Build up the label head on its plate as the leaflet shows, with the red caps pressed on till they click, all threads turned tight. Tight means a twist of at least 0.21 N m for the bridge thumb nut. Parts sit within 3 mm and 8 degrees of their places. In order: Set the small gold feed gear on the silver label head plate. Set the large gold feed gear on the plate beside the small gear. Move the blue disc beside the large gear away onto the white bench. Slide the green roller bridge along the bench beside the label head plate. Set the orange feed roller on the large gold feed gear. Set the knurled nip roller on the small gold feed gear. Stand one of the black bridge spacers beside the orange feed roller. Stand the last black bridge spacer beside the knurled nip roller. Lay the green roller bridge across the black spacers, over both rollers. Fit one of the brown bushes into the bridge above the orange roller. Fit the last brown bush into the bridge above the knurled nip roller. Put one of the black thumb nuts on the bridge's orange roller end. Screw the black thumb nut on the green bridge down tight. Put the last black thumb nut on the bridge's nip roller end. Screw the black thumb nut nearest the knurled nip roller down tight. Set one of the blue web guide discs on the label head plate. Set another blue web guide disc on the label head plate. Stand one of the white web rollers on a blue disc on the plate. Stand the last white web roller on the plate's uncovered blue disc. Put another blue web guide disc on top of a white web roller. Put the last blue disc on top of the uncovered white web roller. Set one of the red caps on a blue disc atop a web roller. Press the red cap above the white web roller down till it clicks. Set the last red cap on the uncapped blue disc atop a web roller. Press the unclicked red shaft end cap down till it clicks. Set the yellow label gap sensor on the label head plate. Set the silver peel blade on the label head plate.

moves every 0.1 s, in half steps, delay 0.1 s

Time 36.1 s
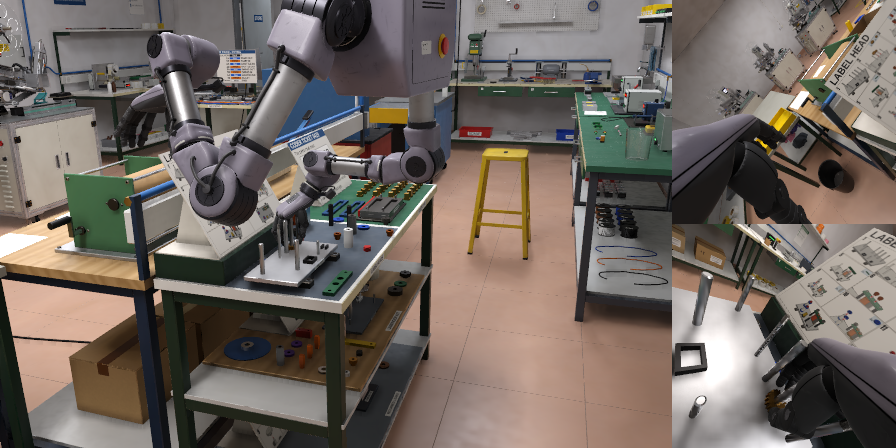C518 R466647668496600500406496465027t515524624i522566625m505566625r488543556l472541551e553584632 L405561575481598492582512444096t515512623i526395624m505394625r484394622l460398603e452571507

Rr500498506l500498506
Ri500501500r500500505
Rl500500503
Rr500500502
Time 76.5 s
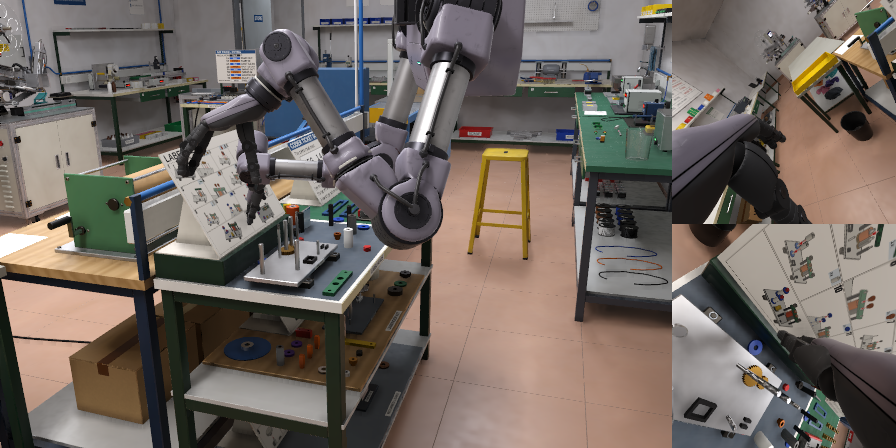C518 R460621652564572527429543555030t560601576i530641599m505652604r480641601l457616591e526580617 L452561509487598484599512491096t515512623i526395624m505394625r484394622l460398603e526571473

Rt493489513i498485513m500419518r505447521l505478513
Rt485483516i497475519m500393480r509403498l514435507
Rt478482512i498480513m500418442r507408456l516422473
Rt482487507i499487508m500466444r503448441l511445452
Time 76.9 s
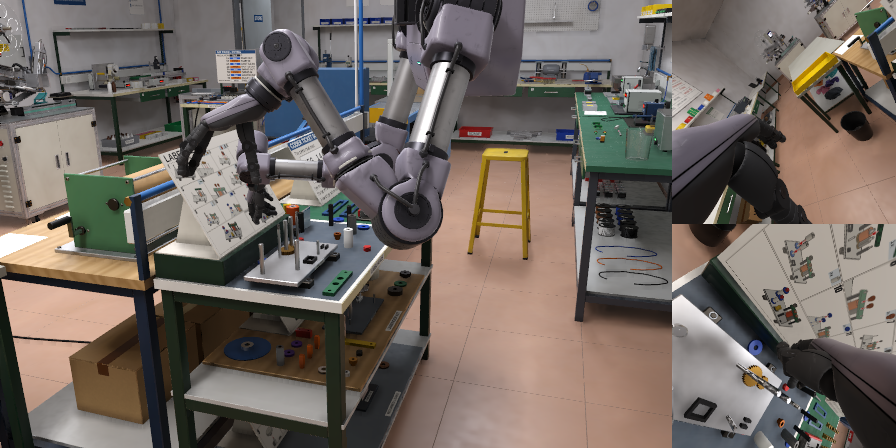C518 R460621652564572527429543555000t548589590i528622615m505554608r487565614l467572604e526580617 L452561509487598484599512491096t515512623i526395624m505394625r484394622l460398603e526571473

Rt490493503i499491504r500488461
Rt496496503m500501493l500499483
Rt498498501r500501494l500501495
R500506500i500499500
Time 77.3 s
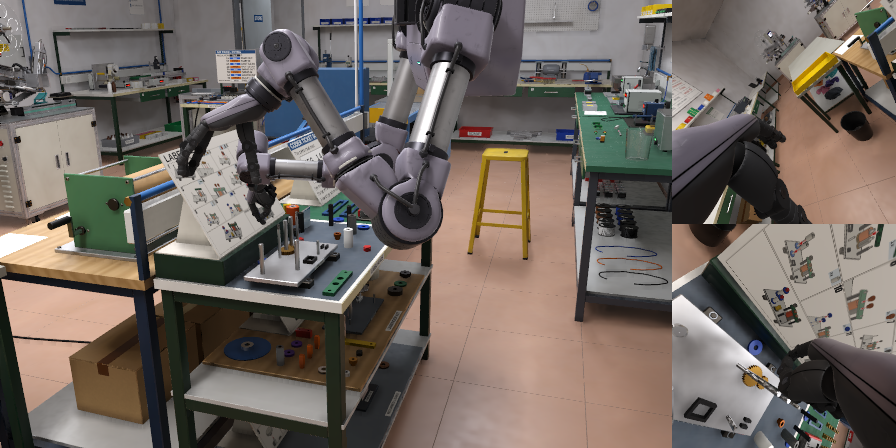C518 R460621652564572527429543555000t534580595i527611621m505540565r489536563l473536556e526580617 L452561509487598484599512491096t515512623i526395624m505394625r484394622l460398603e526571473

R500520500t499499500m500500499
R502532501t500500499
R502540501
R501536503t500500499
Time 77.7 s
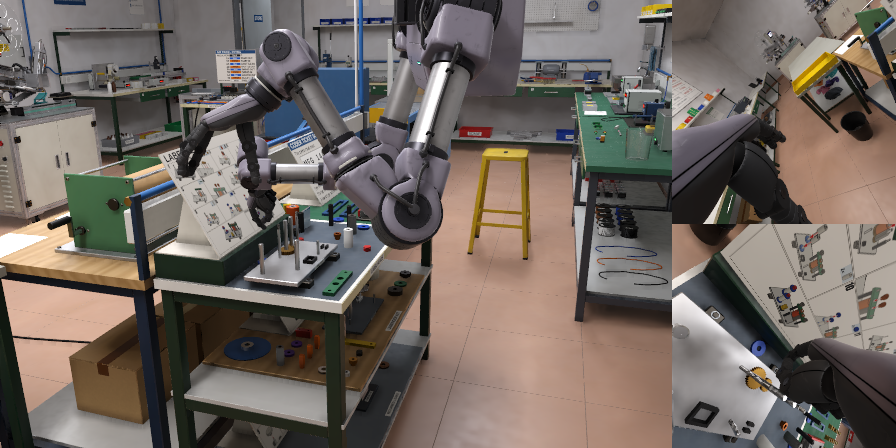C518 R460625652564572527429543555000t533578595i526610621m505540564r489537558l473537555e526581617 L452561509487598484599512491096t515512623i526395624m505394625r484394622l460398603e526571473

R502528501500498500500
R500518500
R501510498500500500500
hold
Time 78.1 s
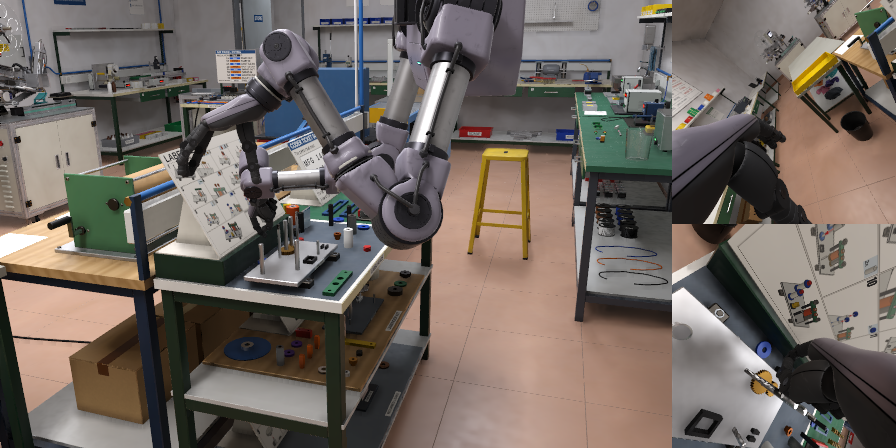C518 R460631652564571528428543555000t533578594i526610621m505540564r489537558l473537555e526581617 L452561509487598484599512491096t515512623i526395624m505394625r484394622l460398603e526571473

hold
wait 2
R499518502
R499536502
R500546500
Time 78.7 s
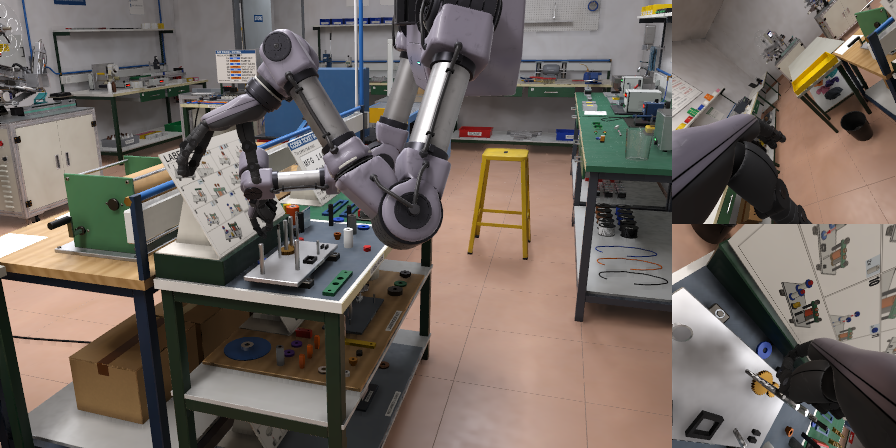C518 R460632652564571528428543555000t533578594i526610621m505540564r489537558l473537555e526581617 L452561509487598484599512491096t515512623i526395624m505394625r484394622l460398603e526571473

R498548499
R497548501
R499546502
R500536500
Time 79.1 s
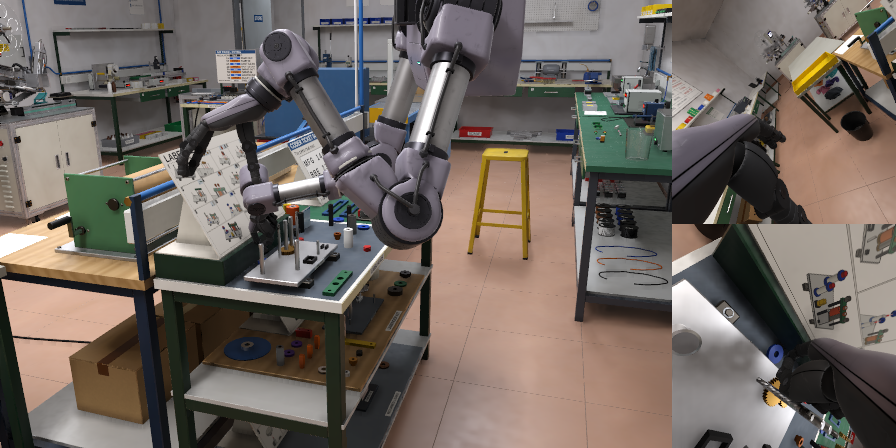C518 R460641652565571528429543555000t533578594i526610621m505540564r489537558l473537555e524580618 L452561509487598484599512491096t515512623i526395624m505394625r484394622l460398603e526571473

R500528500
R500514500
R498506499
R496502488498498503500
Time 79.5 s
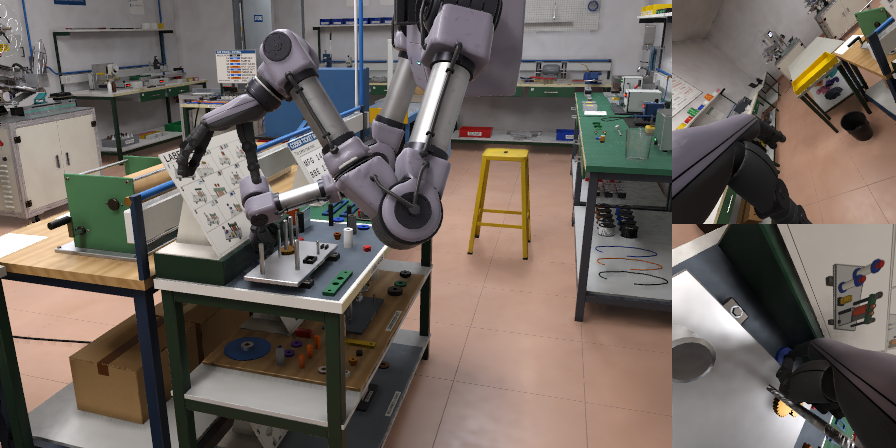C518 R460648653564571528429543555000t533578594i526610621m505540564r489537558l473537555e523580618 L452561509487598484599512491096t515512623i526395624m505394625r484394622l460398603e526571473

R492502479495498508500
R490502470494498510500
R487504468494496510500
R485504467494496510500i500501500
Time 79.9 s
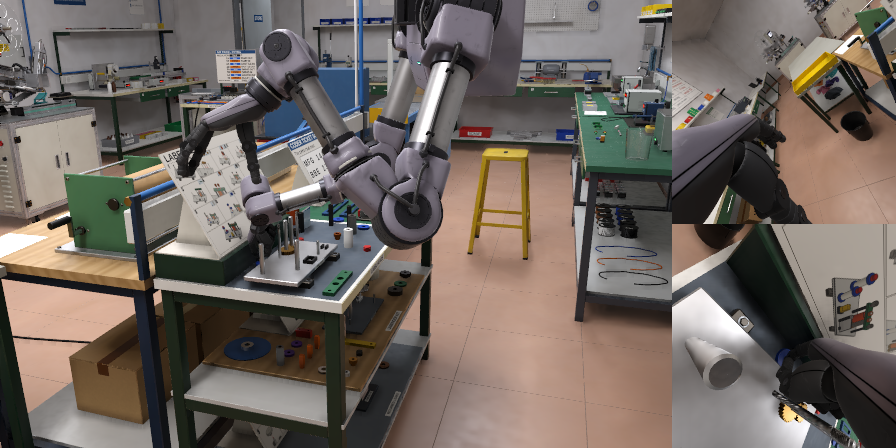C518 R459649650561574527426541554000t533578594i526610621m505540564r489537558l473537555e524580616 L452561509487598484599512491096t515512623i526395624m505394625r484394622l460398603e526571473

R487504468493496512500
R489504472494498510500
R490500475493498507500
R493480484
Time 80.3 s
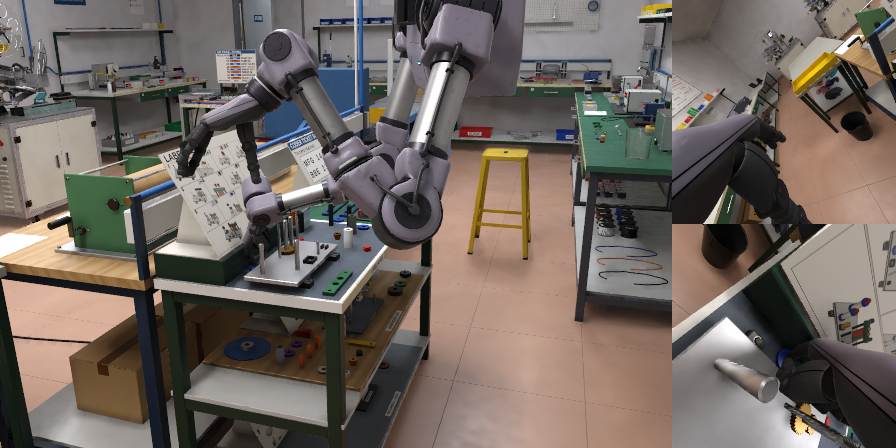C518 R455650642554581525421537550000t533578594i526610621m505540564r489537558l473537555e526580613 L452561509487598484599512491096t515512623i526395624m505394625r484394622l460398603e526571473

R499460494
R500442500
R500436500500500500500
R499442502
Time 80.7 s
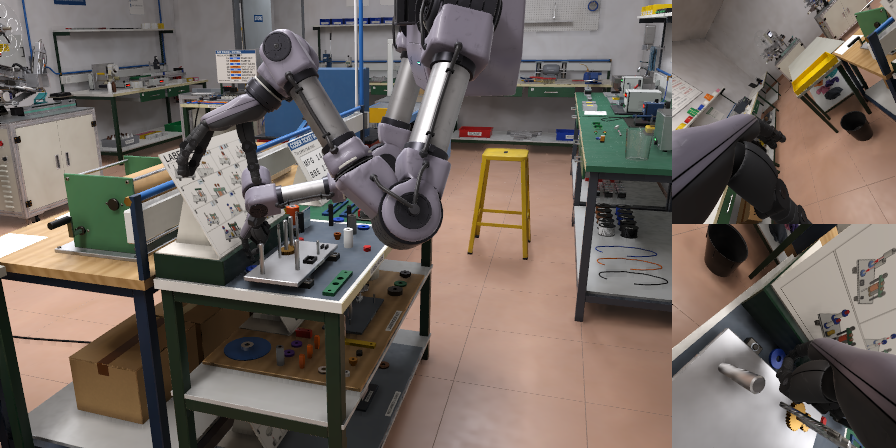C518 R454642640552582523421537548000t533578594i526610621m505540564r489537558l473537555e528580611 L452561509487598484599512491096t515512623i526395624m505394625r484394622l460398603e526571473

R499456502
R500474500
R500488500
R500496500
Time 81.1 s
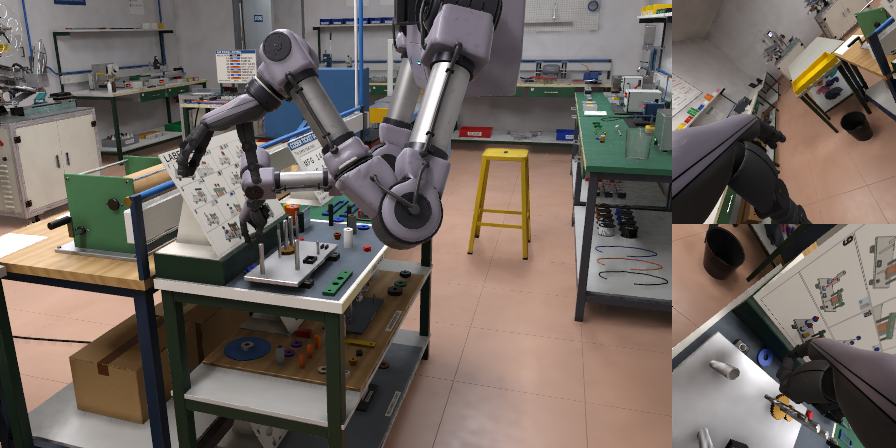C518 R454633640552582523420537548000t533578594i526610621m505540564r489537558l473537555e528580610 L452561509487598484599512491096t515512623i526395624m505394625r484394622l460398603e526571473

hold
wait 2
Rt500498502i500499500
Rt499485515i500498501m500500502r500500501
Rt494457530i500496503m500501505r500501503l500500501
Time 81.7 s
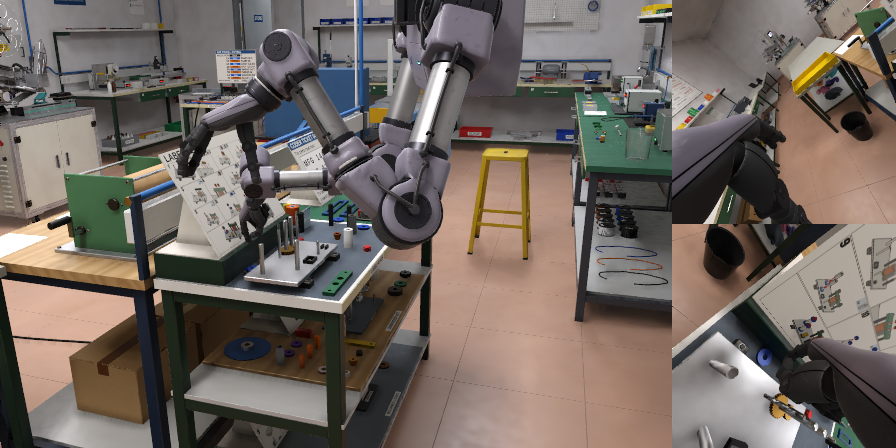C518 R454632640552582523421537548000t533577595i526610621m505540564r489537558l473537555e528580610 L452561509487598484599512491096t515512623i526395624m505394625r484394622l460398603e526571473

Rt487434529i499493504m500502507r500501504l500500503
Rt486427515i499494503m500501506r500502506l500501504
Rt488453503i500498501m500503506l500501504
Rt493473497m500502504r500502503
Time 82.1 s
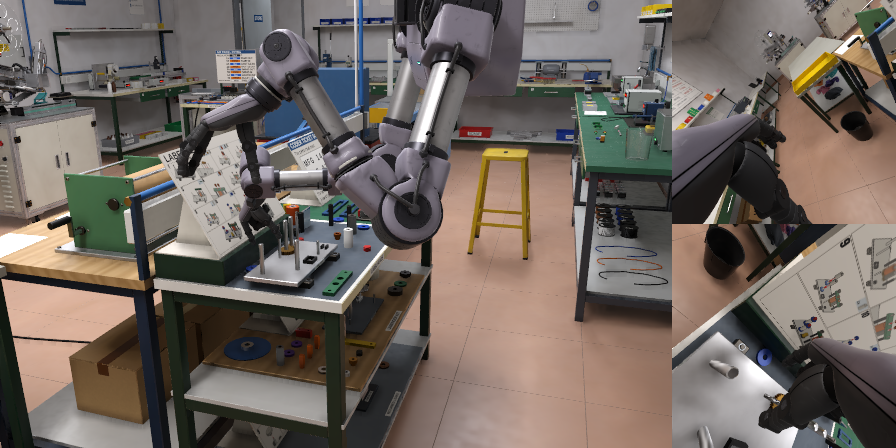C518 R454632640552582523421537548052t520506627i526604625m505542571r489539564l473537558e528580610 L452561509487598484599512491096t515512623i526395624m505394625r484394622l460398603e526571473

Rt496488497
hold
R500498500499502502500t499504500i499496501
R499492502498508503500t500510501i499493501
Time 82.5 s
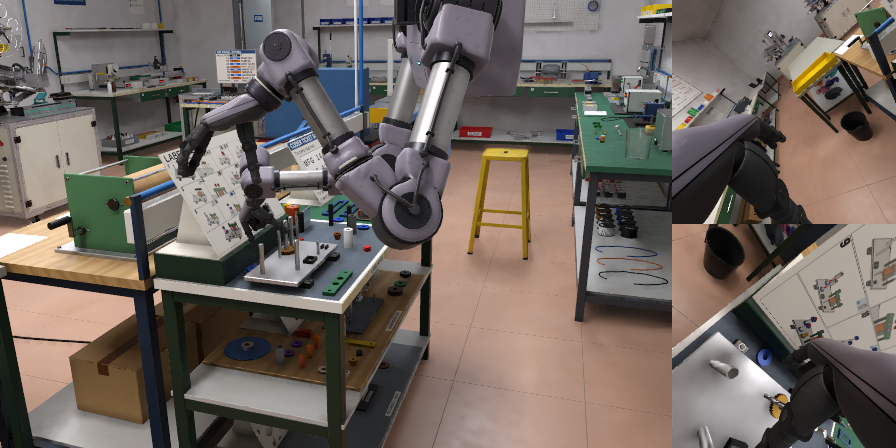C518 R454632640552582523421537548071t515489623i526605625m505544574r489540566l473537559e528580610 L452561509487598484599512491096t515512623i526395624m505394625r484394622l460398603e526571473

R495488504497518508500t500511501i499490501
R493488507495528511500t500510500i499490500
R492492509496532514500t500510500i499490500
R492494509496534514500t500511500i499490500
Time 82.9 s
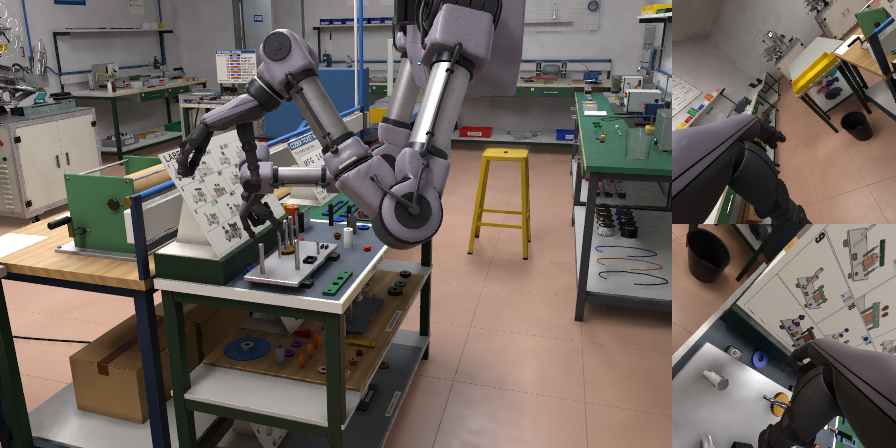C518 R453630641549586513426533559051t515502625i525592626m505544574r489540566l473537560e528580611 L452561509487598484599512491096t515512623i526395624m505394625r484394622l460398603e526571473

R491496506496534514500t500511500i499490500
R491498506497534517500t500504500i499490500
R493500507498534515500t500503500i500496500
R494500506498534515500t500502500i500496500
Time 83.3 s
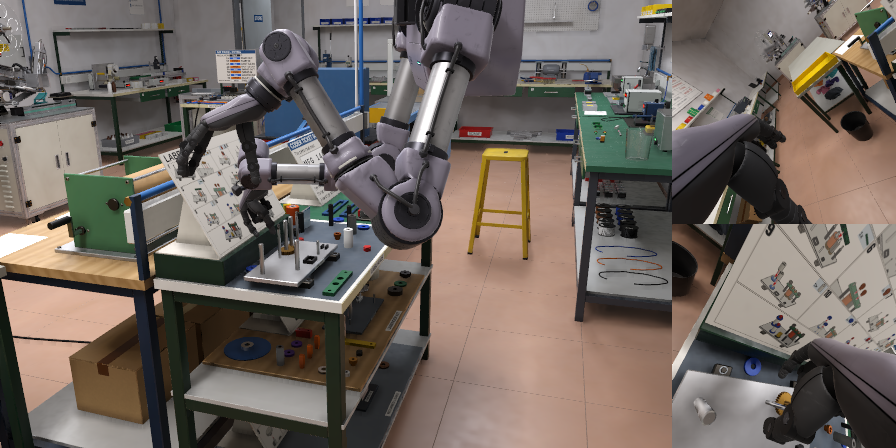C518 R451630642541591500439527575035t515513625i523580626m505544574r489540566l473537560e527580614 L452561509487598484599512491096t515512623i526395624m505394625r484394622l460398603e526571473

R491500506499534516500t500502500
R494502506502534515500t500502500
R494504506502534515500t500502499i500495499
R495502504502534515500t500501500i500500499
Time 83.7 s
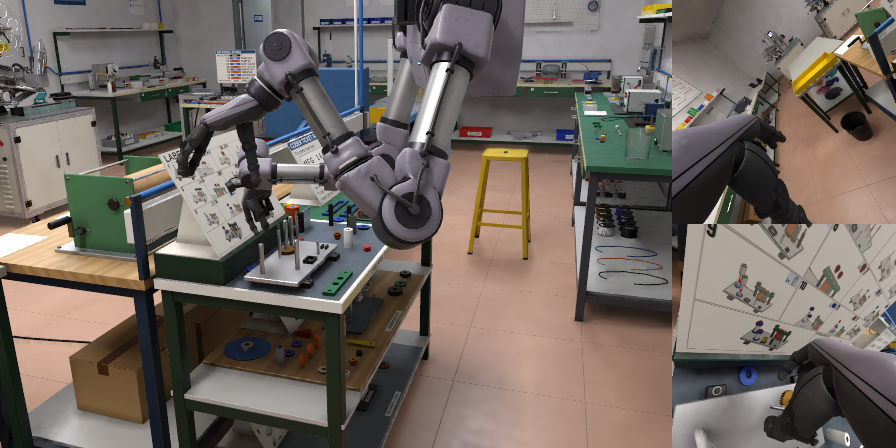C518 R449630643529595491457521588031t515515625i523577626m505544574r489540566l473537560e527581615 L452561509487598484599512491096t515512623i526395624m505394625r484394622l460398603e526571473

R492502505505534515500i500501500
R492504505505534515500
R493504503505534515500
R495504504506532513500
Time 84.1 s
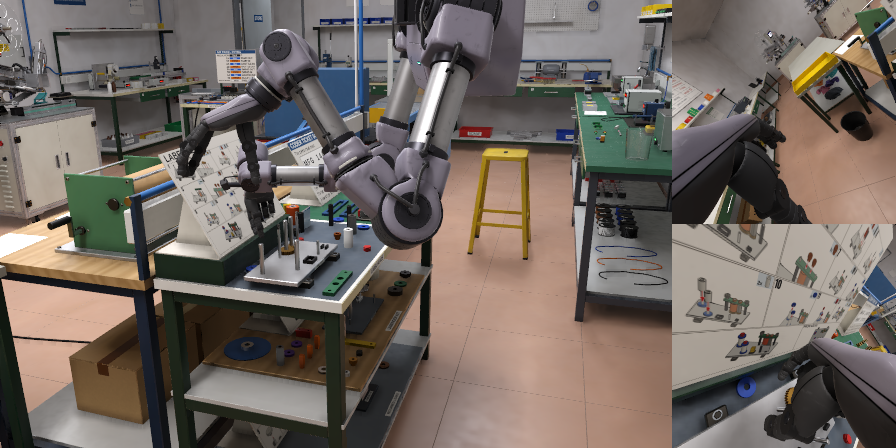C518 R447631644516598488479515597031t515515625i523578626m505544574r489540566l473537560e526580615 L452561509487598484599512491096t515512623i526395624m505394625r484394622l460398603e526571473

R493506503509534512500
R491508504509534512500
R491508504510534514500
R493508503510534514500
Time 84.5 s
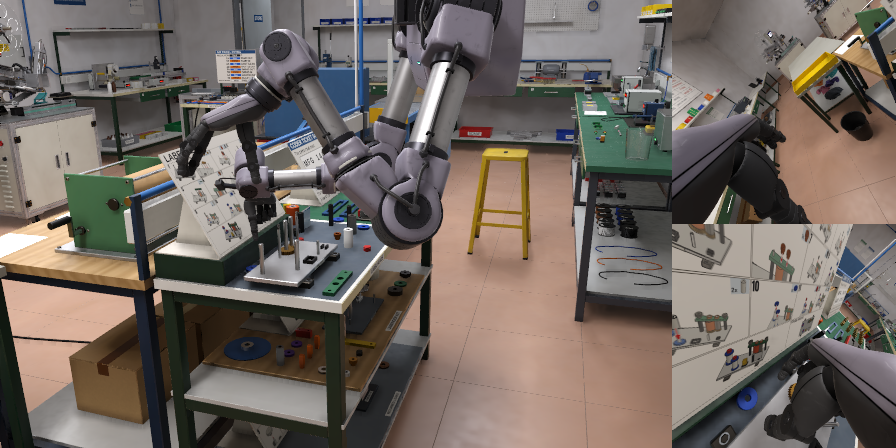C518 R445632644505599491499509600031t515515625i523578626m505544574r489540566l473537560e524580614 L452561509487598484599512491096t515512623i526395624m505394625r484394622l460398603e526571473

R494510501510534511500
R493512500510532511500
R492512502511530509500
R494516501510528506500
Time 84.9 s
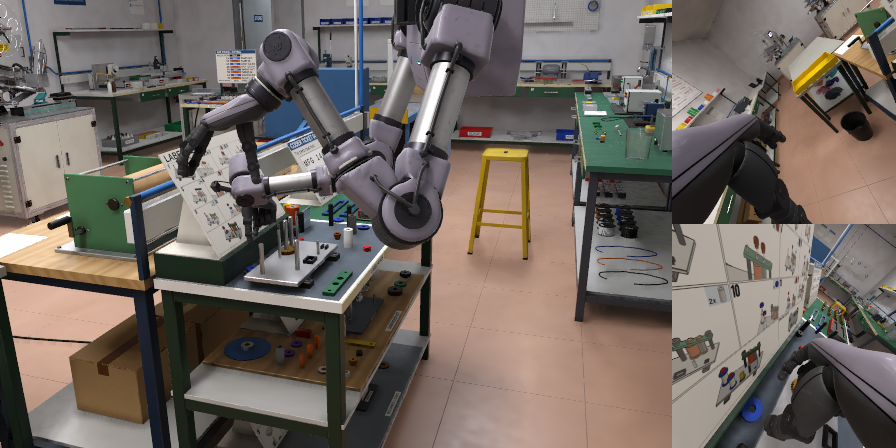C518 R443635645494600499525502597031t515515625i523578626m505544574r489540566l473537560e521578612 L452561509487598484599512491096t515512623i526395624m505394625r484394622l460398603e526571473

R494516501508522505500
R497516501505514503500
R498514499502506501500
R500510500502502501500
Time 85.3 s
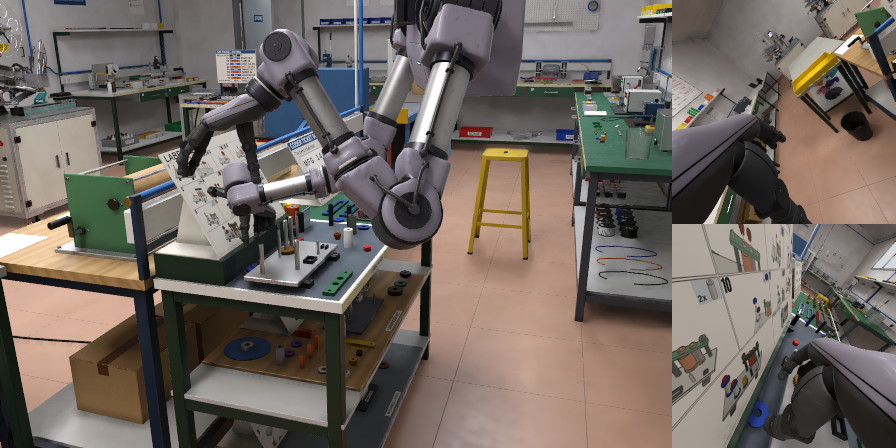C518 R442638646491599506539498592031t515515625i523578626m505544574r489540566l473537560e517577612 L452561509487598484599512491096t515512623i526395624m505394625r484394622l460398603e526571473

R499504502
hold
hold
hold
R500526500
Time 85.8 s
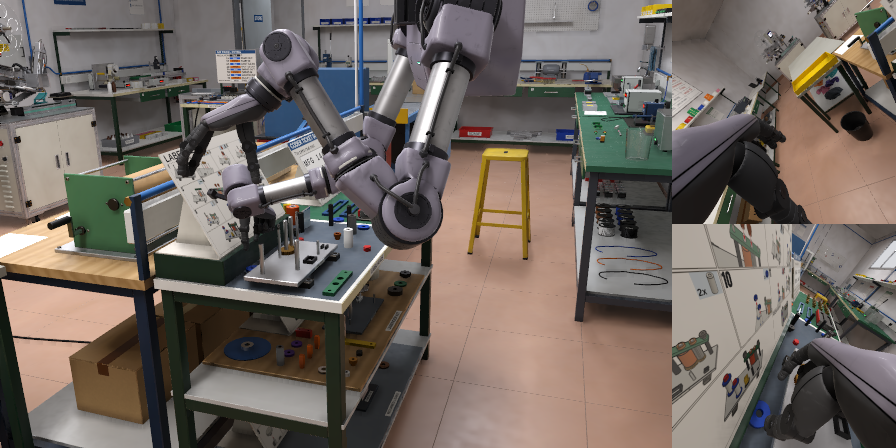C518 R442639646491599506539498592031t515515625i523578626m505544574r489540566l473537560e516576612 L452561509487598484599512491096t515512623i526395624m505394625r484394622l460398603e526571473

R501554498498502499500
R503570499
R500570500
R502558501
